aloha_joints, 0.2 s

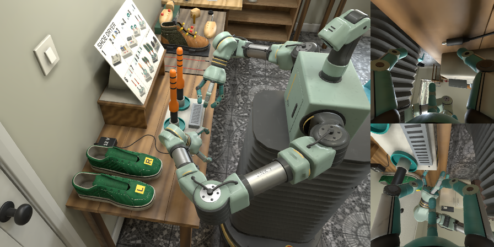R joints 65 38 -47 133 -130 106 87, 408 -62 182, 19 56 -80, -84 52 17, 46, tips 0 -31 147, 27 15 146, -27 16 146. L joints 80 37 -92 100 -84 79 36, 411 59 51, -37 -52 -77, 91 -2 -42, 111, tips 0 64 147, 55 -32 147, -55 -32 147. Torso joints 266. Base. Camera 369 772 951, 10 -67 -73, -99 -15 1
[1.390, 0.651, -1.611, 1.740, -1.473, 1.382, 0.630, 0.78, 0.000, 0.064, 0.147, 0.055, -0.032, 0.147, -0.055, -0.032, 0.147, 1.131, 0.670, -0.813, 2.322, -2.276, 1.852, 1.513, 0.32, 0.000, -0.031, 0.147, 0.027, 0.015, 0.146, -0.027, 0.016, 0.146, 0.266, 0.000, 0.000, 0.000]

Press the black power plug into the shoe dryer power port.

[1.377, 0.679, -1.619, 1.734, -1.474, 1.386, 0.591, 0.78, 0.000, 0.064, 0.147, 0.055, -0.032, 0.147, -0.055, -0.032, 0.147, 1.131, 0.669, -0.813, 2.323, -2.276, 1.853, 1.514, 0.33, 0.000, -0.031, 0.146, 0.027, 0.015, 0.146, -0.027, 0.016, 0.146, 0.266, 0.000, 0.000, 0.000]
